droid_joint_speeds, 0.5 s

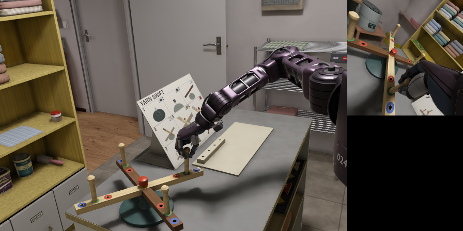R joints 83 104 -105 121 46 -39 53, 371 -429 150, 8 -1 -100, 97 -23 8, 5, tips 12 29 104, 21 44 105, 4 50 105, -9 36 47, -18 35 43. Torso joints 741. Base. Camera 532 480 666, -13 -92 -38, -98 17 -7

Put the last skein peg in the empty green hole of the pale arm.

[0.10, -0.04, -0.18, -0.05, -0.11, 0.05, 0.07, 1.00, 0.002, 0.002, 0.000, 0.000, 0.003, 0.002, 0.000, -0.002, -0.001, 0.000, 0.000, 0.000, 0.001, 0.000, -0.002, -0.001, 0.000, 0.000, 0.000]
